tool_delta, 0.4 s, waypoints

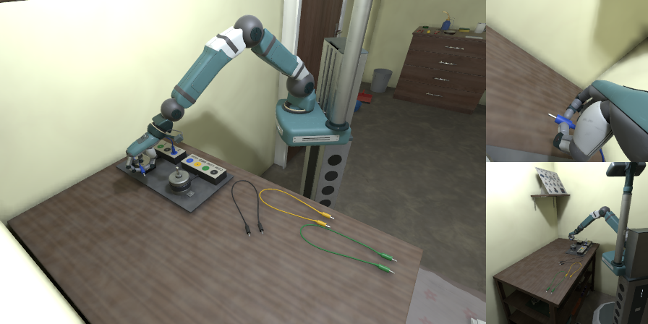R -359 566 717, -16 98 -10, -84 -19 -51, 2, tips 18 33 107, 19 55 109, 7 45 63. Base. Camera 667, -1 60 80, 100 2 0

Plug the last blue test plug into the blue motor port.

R489457444490469461498t500505496i501491495m500499501 B500500500
